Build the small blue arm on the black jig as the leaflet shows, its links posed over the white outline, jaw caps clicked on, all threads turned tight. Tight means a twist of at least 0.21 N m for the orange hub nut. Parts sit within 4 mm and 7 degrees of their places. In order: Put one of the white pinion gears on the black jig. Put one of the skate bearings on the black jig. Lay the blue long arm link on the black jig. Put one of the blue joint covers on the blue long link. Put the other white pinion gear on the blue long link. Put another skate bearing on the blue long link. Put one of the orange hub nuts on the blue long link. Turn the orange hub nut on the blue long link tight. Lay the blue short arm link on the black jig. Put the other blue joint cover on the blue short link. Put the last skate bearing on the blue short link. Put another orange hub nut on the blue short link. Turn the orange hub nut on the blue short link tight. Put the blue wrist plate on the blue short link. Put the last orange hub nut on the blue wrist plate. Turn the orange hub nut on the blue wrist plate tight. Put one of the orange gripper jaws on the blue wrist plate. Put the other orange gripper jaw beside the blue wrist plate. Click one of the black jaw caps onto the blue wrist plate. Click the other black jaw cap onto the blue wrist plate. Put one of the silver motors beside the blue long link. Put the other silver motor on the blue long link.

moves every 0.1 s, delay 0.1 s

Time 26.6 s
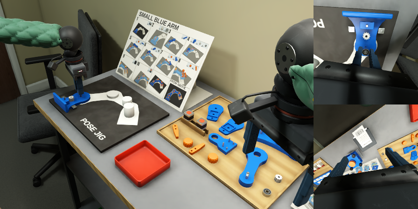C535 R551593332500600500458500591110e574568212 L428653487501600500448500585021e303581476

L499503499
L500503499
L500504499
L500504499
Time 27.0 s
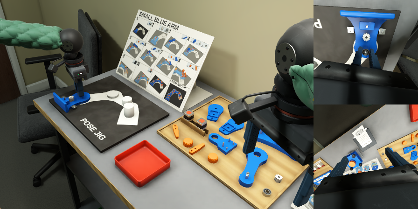C535 R551593332500600500458500591110e574568212 L428656487501600500448500585021e303582476

L500504499
L499503499
L499502499
hold
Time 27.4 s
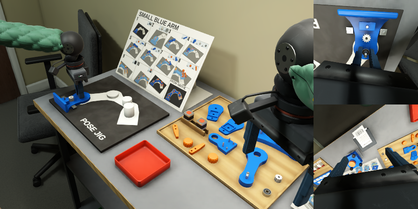C535 R551593332500600500458500591110e574568212 L428658487501600500448500585020e303582476

hold
L500499499499500500510
L500499499499500500509
hold
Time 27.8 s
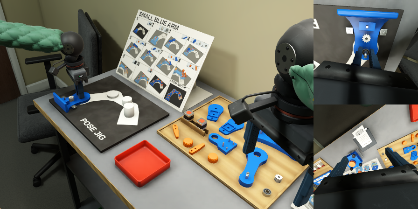C535 R551593332500600500458500591110e574568212 L428658487501600500448501585020e303582476

hold
L499496498
L499492499
L500486499
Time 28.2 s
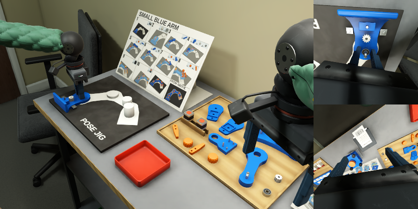C535 R551593332500600500458500591110e574568212 L428658487501600499448501585029e303582476

L502476498
L508471496500498500526e510488505
L519474492500494500500
L533481487500490500500
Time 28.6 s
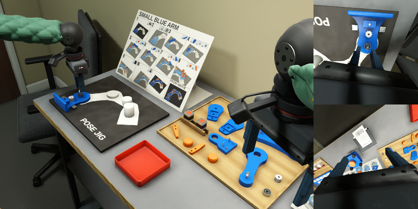C535 R551593332500600500458500591110e574569212 L431648486501600499446501584029e304580476

L545490483500486501500
L553496480500484501500
L559498477500482500500e568482523
L559498477500482499500e567483519
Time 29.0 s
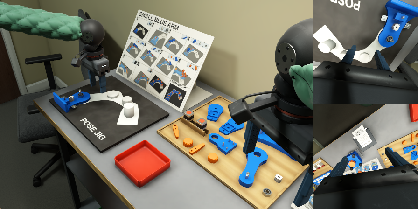C535 R551593332500600500458500591110e574569212 L448645480500600499431500573055e323573485

L559498476500482499500e571484515
L558498477500482500500e570487511
L559498477501482500500e570490508
L560499477500482499500e571492504
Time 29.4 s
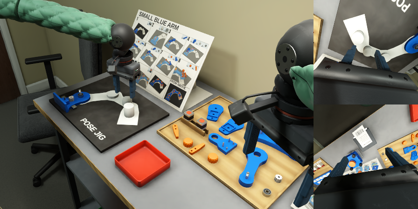C535 R551593332500600500458500591110e574568212 L478644469499600500412500548055e352565491

L557499478500482499500e568494500
L558498478500482499500e568496497
L558498478500482499500e568497493
L557498479500482499500e566498490
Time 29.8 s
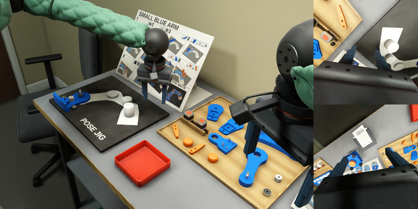C535 R552593332500600500458500591110e574568211 L504645459500600500402500522055e381561491

L558498479500482499500e566501487
L558498478500482499500e565502484
L558499479501482499500e565503480
L559499479501482499500e565505477
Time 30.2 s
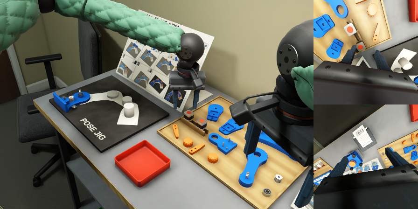C535 R552593332500600500458500591110e574568212 L531644449500600500400500494055e409560485

L557499479500482500500e562505474
L557498479500482499500e562507471
L558498478500482499500e561510468
L557498479500482499500e559512465
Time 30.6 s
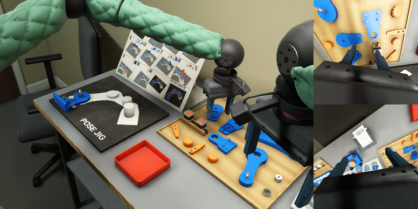C535 R552593332500600500458500591110e574568212 L557645439499600500406499467055e435560474

L559498479500482499500e560513460
L557498479501482499500e558515457
L555497480501483499500e556516454
L550498482500484499500e551518454
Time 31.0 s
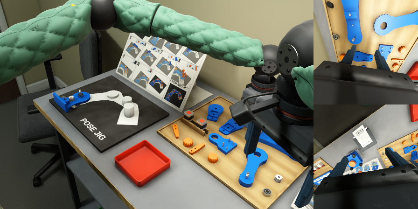C535 R552593332500600500458500591110e574568212 L583645429499600500419499442055e458563458

L542500485500487499500
L532505489501490499500
L520512494501493499500
L511517497500496499500
